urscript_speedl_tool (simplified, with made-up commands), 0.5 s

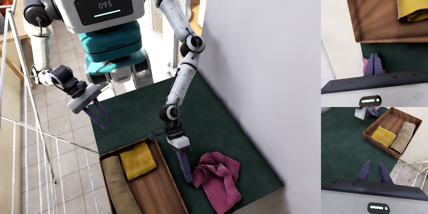R -247 715 421, 52 77 -36, -61 5 -79, 33. L 82 763 205, 27 61 -74, -27 79 55, 2. Base. Camera 784, -3 82 57, 100 3 0

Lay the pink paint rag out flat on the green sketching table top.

right: speedl(in_tool([0.000, 0.000, 0.000, 0.00, 0.00, 0.00]), a=5)
right: rq_move(190)
left: speedl(in_tool([-0.002, -0.040, -0.030, -0.02, -0.02, -0.21]), a=5)
left: rq_move(255)
set_base([0.000, 0.000, 0.000])
